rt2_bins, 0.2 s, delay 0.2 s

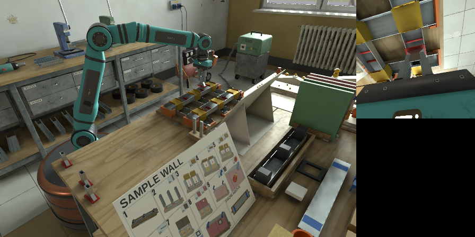R 647 482 136, 0 0 -100, -94 35 0, 22. Base. Camera 1058 -745 664, -36 76 -53, 91 41 -4

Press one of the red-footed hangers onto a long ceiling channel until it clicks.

0 128 127 118 127 130 130 255 128 128 128
